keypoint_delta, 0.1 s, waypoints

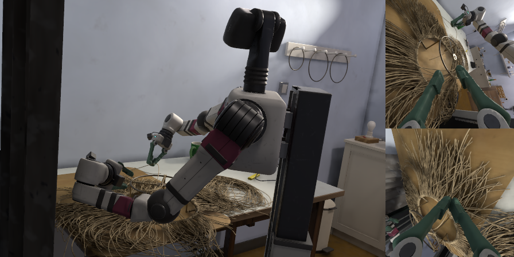R -127 497 1677, -35 82 -46, 71 55 43, 0. L -173 432 1242, 35 36 86, 36 -90 23, 28. Camera 1355, 2 19 98, 99 -11 0

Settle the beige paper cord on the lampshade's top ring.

R499515492502497496502497496 L500500500
